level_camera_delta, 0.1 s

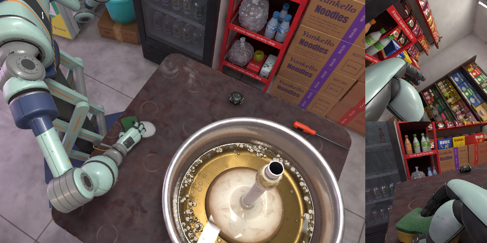R -226 1129 558, -16 65 75, 87 -27 42, 35, tips 18 20 125, 21 68 125, 4 72 127, -13 74 121. L -72 690 935, 60 -6 -80, -80 4 -60, 96, tips 15 12 123, 21 -106 124, 4 -106 125, -13 -107 122. Camera 1151, 0 89 46, 100 1 0

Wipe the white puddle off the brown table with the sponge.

R521502508499500500485t497506499i500499500m500494498r501500500 L501500500
